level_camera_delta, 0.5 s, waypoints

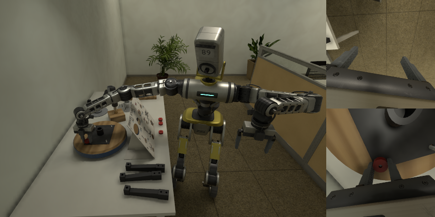R -482 758 878, -1 100 0, 100 1 -5, 33. L 391 536 580, 0 100 0, 97 0 -23, 110. Base. Camera 839, 0 51 86, 100 -1 0

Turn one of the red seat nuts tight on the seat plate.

R500500500500502500519 L500500500 B500500500
